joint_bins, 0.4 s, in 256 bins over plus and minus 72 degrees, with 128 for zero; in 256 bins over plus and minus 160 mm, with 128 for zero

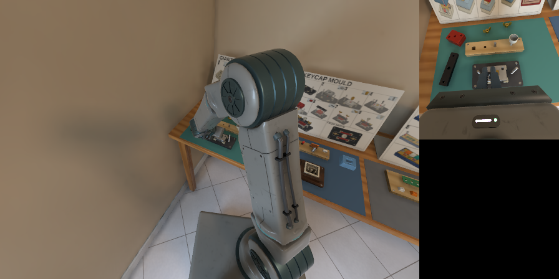R joints -36 25 0 122 97 -36 129, 542 190 73, 65 -25 -72, -35 -94 0, 6. Torso joints 448. Base. Camera 0 160 634, 64 8 -76, 13 -99 0

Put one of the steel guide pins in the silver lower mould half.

127 129 128 129 126 128 131 0 128 128 128 128
